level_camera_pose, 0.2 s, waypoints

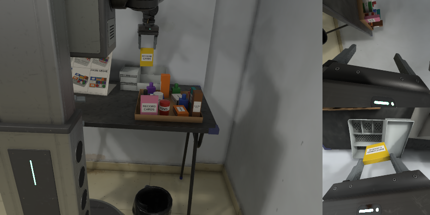R -68 230 1358, -3 99 13, -98 0 -22, 76. L -264 368 748, 94 9 33, 19 -94 -29, 110. Base. Camera 1193, 2 41 91, 100 -6 0
R483557590497599513402500478076 L434592437594509533519406471110 B500500500

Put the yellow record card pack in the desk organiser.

R483558596501599514400500501073
